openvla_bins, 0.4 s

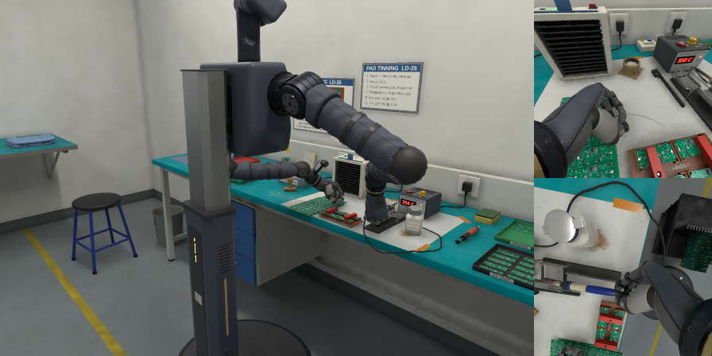R 377 134 1374, -10 35 93, 29 91 -31, 1, tips 16 37 124, 24 55 126, 6 51 125, -10 43 56, -22 42 51. L 309 108 1610, 45 88 -15, -66 21 -72, 0, tips 17 -42 107, 19 -51 108, 7 -45 62, -10 -43 56, -22 -42 51. Base. Camera 579, -1 -96 -28

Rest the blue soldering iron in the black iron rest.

127 144 132 126 129 132 0 128 129 127 128 128 128 129 128 128 128 128 128 128 128 128 128 128 128 128 128 128 0 128 128 128 128 128 128 128 128 128 128 128 128 128 128 128 128 128 128
